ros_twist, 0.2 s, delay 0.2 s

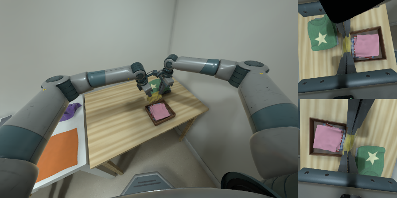R 688 -159 138, 10 15 -98, 93 33 14, 3. L 659 -75 146, 24 -27 -93, -92 -36 -13, 2. Base. Camera 137 -10 663, 68 -8 -73, -11 -99 0

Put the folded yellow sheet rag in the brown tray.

right_twist: {linear: {x: -0.080, y: -0.029, z: -0.037}, angular: {x: 0.00, y: 0.00, z: 0.00}}
right_gripper: {position: 0.003}
left_twist: {linear: {x: -0.079, y: -0.031, z: -0.037}, angular: {x: 0.00, y: 0.00, z: 0.00}}
left_gripper: {position: 0.003}
cmd_vel: {linear: {x: 0.000, y: 0.000}, angular: {z: 0.00}}
